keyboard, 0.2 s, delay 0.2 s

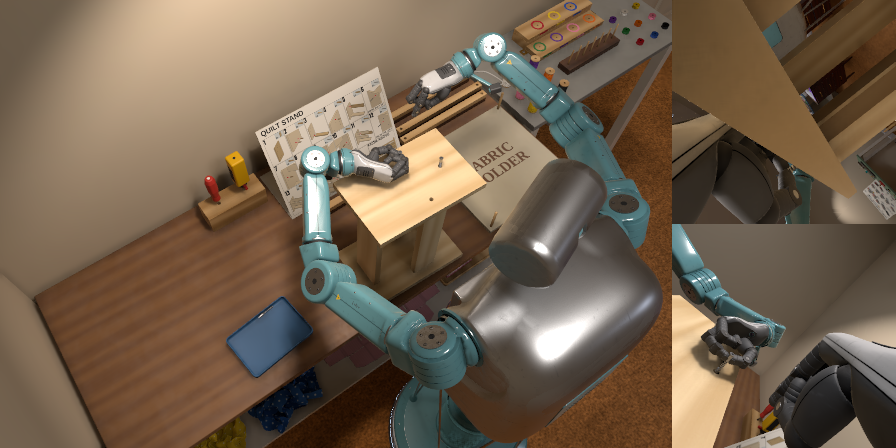R 170 1135 981, -46 87 -21, -79 -50 -36, 0, tips 21 44 80, 17 48 125, 6 44 75. L 136 1171 889, 70 13 71, -71 -3 70, 0, tips 18 -39 106, 19 -53 108, 7 -46 63. Base. Camera 2397, -2 86 51, 100 2 0

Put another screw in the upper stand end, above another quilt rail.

-
